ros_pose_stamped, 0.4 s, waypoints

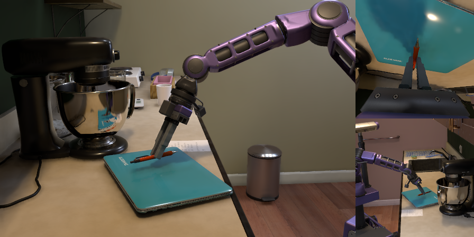R 515 327 59, 5 51 -86, -100 7 -2, 9. Camera -205 821 388, 76 -60 -26, -62 -78 -1
pose: {position: {x: 0.5153, y: 0.3265, z: 0.0586}, orientation: {x: -0.657, y: 0.705, z: 0.175, w: 0.200}}
gripper: {position: 0.0086}

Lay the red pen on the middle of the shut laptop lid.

pose: {position: {x: 0.4851, y: 0.3318, z: 0.0354}, orientation: {x: -0.658, y: 0.705, z: 0.177, w: 0.198}}
gripper: {position: 0.0004}
